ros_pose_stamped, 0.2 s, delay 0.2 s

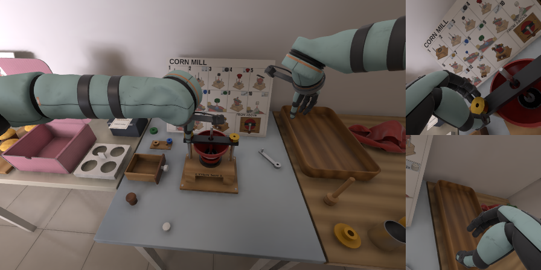R 600 -278 202, 0 0 -100, 54 -84 0, 34, tips 13 16 104, 20 63 105, 5 63 105. L 535 46 173, 1 1 -100, -100 -8 -1, 29, tips 13 -19 105, 20 -59 106, 5 -60 105. Base. Camera 180 0 502, 73 1 -68, 1 -100 0
right_pose: {position: {x: 0.6005, y: -0.2778, z: 0.2016}, orientation: {x: -0.960, y: -0.281, z: 0.000, w: 0.002}}
right_gripper: {position: 0.0343}
right_thumb: {thumb_x: 0.0128, thumb_y: 0.0157, thumb_z: 0.1042}
right_index: {index_x: 0.0198, index_y: 0.0628, index_z: 0.1055}
right_middle: {middle_x: 0.0052, middle_y: 0.0625, middle_z: 0.1049}
left_pose: {position: {x: 0.5352, y: 0.0464, z: 0.1732}, orientation: {x: -0.737, y: 0.676, z: 0.000, w: 0.005}}
left_gripper: {position: 0.0285}
left_thumb: {thumb_x: 0.0127, thumb_y: -0.0187, thumb_z: 0.1048}
left_index: {index_x: 0.0203, index_y: -0.0594, index_z: 0.1056}
left_middle: {middle_x: 0.0053, middle_y: -0.0602, middle_z: 0.1052}
base: {forward: 0.0000, left: 0.0000, turn_left: 0.000}

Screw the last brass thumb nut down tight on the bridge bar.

right_pose: {position: {x: 0.6004, y: -0.2777, z: 0.2016}, orientation: {x: -0.960, y: -0.281, z: 0.000, w: 0.002}}
right_thumb: {thumb_x: 0.0128, thumb_y: 0.0163, thumb_z: 0.1042}
right_index: {index_x: 0.0193, index_y: 0.0623, index_z: 0.1055}
right_middle: {middle_x: 0.0052, middle_y: 0.0626, middle_z: 0.1049}
left_pose: {position: {x: 0.5353, y: 0.0465, z: 0.1728}, orientation: {x: -0.676, y: 0.736, z: 0.001, w: 0.005}}
left_gripper: {position: 0.0085}
left_thumb: {thumb_x: 0.0125, thumb_y: -0.0214, thumb_z: 0.1049}
left_index: {index_x: 0.0203, index_y: -0.0565, index_z: 0.1057}
left_middle: {middle_x: 0.0053, middle_y: -0.0521, middle_z: 0.1052}
base: {forward: 0.0000, left: 0.0001, turn_left: 0.000}
